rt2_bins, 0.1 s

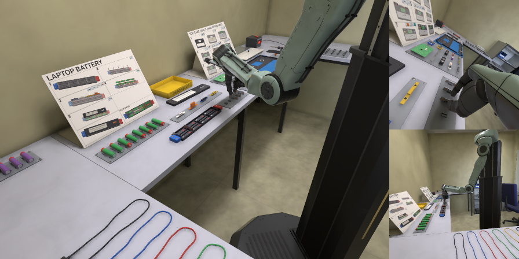R 137 -587 814, -2 -12 -99, -81 -57 8, 3, tips 19 40 148, 21 73 150, 8 52 89, -13 48 79. Base. Camera 509 555 1334, -13 -84 -54, -99 16 -2

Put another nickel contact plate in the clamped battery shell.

0 127 127 126 128 128 127 249 128 128 128 128 128 128 128 128 128 128 128 128 128 128 128
